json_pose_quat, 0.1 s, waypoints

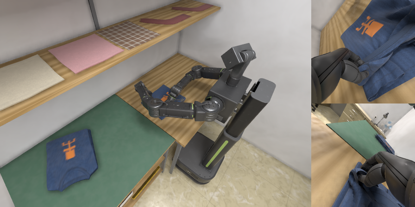R 373 181 814, 1 16 -99, 6 99 16, 2, tips 13 34 103, 18 49 105, 3 49 105, -11 47 103, -24 47 92. L 577 164 815, 1 15 -99, 7 99 15, 3, tips 14 -34 103, 17 -49 105, 3 -50 105, -11 -48 103, -24 -49 92. Base. Camera -12 816 1766, 40 -52 -75, -77 -63 2
{"right": {"position": [0.373, 0.181, 0.814], "rotation": [0.004, 0.032, 0.996, 0.078], "gripper": 0.002, "thumb": [0.013, 0.034, 0.103], "index": [0.018, 0.049, 0.105], "middle": [0.003, 0.049, 0.105], "ring": [-0.011, 0.047, 0.103], "little": [-0.024, 0.047, 0.092]}, "left": {"position": [0.577, 0.164, 0.815], "rotation": [0.001, 0.035, 0.996, 0.076], "gripper": 0.003, "thumb": [0.014, -0.034, 0.103], "index": [0.017, -0.049, 0.105], "middle": [0.003, -0.050, 0.105], "ring": [-0.011, -0.048, 0.103], "little": [-0.024, -0.049, 0.092]}, "base": [0.000, 0.000, 0.000]}

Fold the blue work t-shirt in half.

{"right": {"position": [0.373, 0.190, 0.814], "rotation": [0.003, 0.032, 0.993, 0.118], "gripper": 0.036, "thumb": [0.013, 0.012, 0.104], "index": [0.018, 0.063, 0.105], "middle": [0.003, 0.062, 0.105], "ring": [-0.010, 0.063, 0.102], "little": [-0.024, 0.062, 0.092]}, "left": {"position": [0.577, 0.170, 0.815], "rotation": [0.005, 0.033, 0.993, 0.116], "gripper": 0.035, "thumb": [0.013, -0.014, 0.104], "index": [0.018, -0.065, 0.105], "middle": [0.003, -0.062, 0.105], "ring": [-0.011, -0.062, 0.102], "little": [-0.023, -0.064, 0.092]}, "base": [0.000, 0.000, -0.001]}
